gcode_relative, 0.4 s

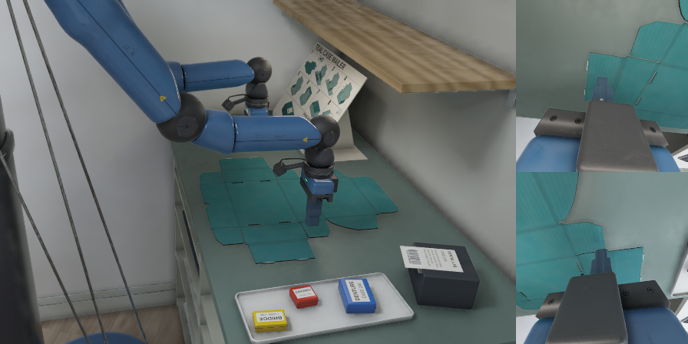R 595 -153 47, -1 0 -100, -3 -100 0, 0. L 554 253 62, -1 0 -100, -3 -100 0, 0. Base. Camera 159 -1195 735, 24 86 -45, 97 -25 5

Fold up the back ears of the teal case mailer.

T1 G91 G1 X11.3 Y-19.0 Z-39.4 A0.2 B-0.2 C-0.5 S0.0
T2 G91 G1 X57.6 Y-30.5 Z-35.7 A-0.3 B-0.1 C-0.5 S0.2
